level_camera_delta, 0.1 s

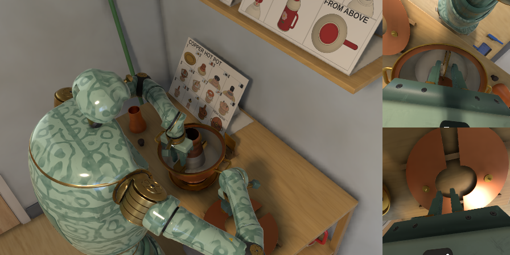R 63 1240 764, 1 100 1, 62 0 -78, 19. L -127 1145 948, -1 100 -1, -82 0 57, 26. Base. Camera 1309, -5 72 70, 100 7 0

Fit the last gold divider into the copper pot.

R500500500 L502480502500500500500 B500500500
